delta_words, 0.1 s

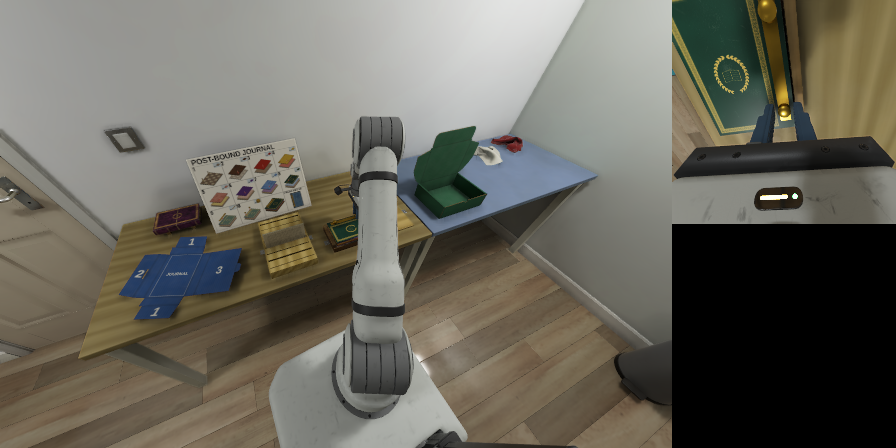R 91 681 708, -1 100 0, -32 0 95, 24. Base. Camera 758, 0 72 69, 100 0 0

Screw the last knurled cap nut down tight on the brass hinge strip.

R up 1 ccw 30
